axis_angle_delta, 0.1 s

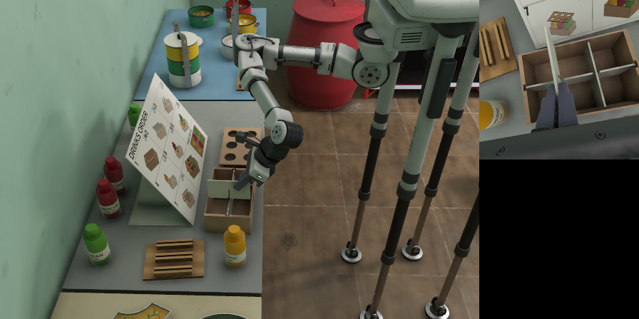R 652 247 130, 57 -10 -82, -17 -99 0, 2. Base. Camera 687 1226 1065, -3 -76 -65, -100 7 -3

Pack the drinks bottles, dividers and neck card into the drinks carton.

position: 0.0 0.0 -2.1; rotation: 0.46 -0.69 0.56 0.1; gripper: 0.0
base: 0.0 0.0 0.0
